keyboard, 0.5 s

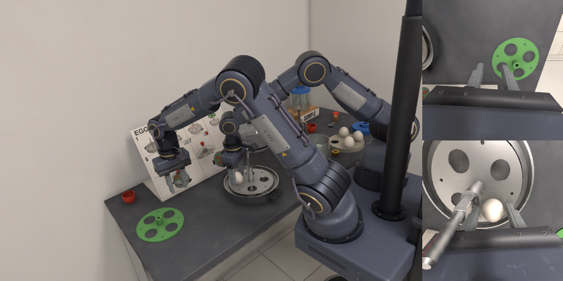R 3 626 926, 0 100 0, -52 0 -86, 54. L -195 547 799, 0 100 0, -86 0 -50, 36. Camera 688, -7 44 89, 99 15 0

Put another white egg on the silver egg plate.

R> d25 r53 w36 j1 z6
